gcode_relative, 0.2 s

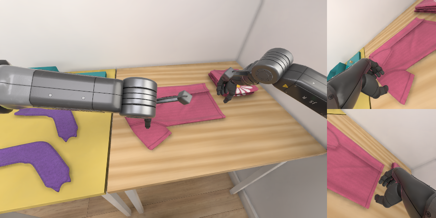R 549 -348 92, 0 0 -100, 100 -1 0, 33, tips 15 22 125, 21 70 126, 4 71 126, -12 71 122, -28 74 109. L 474 -28 92, 0 0 -100, -100 0 0, 33, tips 15 -23 125, 21 -71 125, 4 -71 125, -12 -71 122, -28 -73 109. Base. Camera 165 -18 477, 67 -14 -73, -18 -98 3

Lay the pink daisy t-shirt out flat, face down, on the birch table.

T1 G91 G1 X-12.0 Y-0.1 Z-2.7 A0.0 B0.0 C0.0 S33.4
T2 G91 G1 X-15.1 Y-3.6 Z-1.9
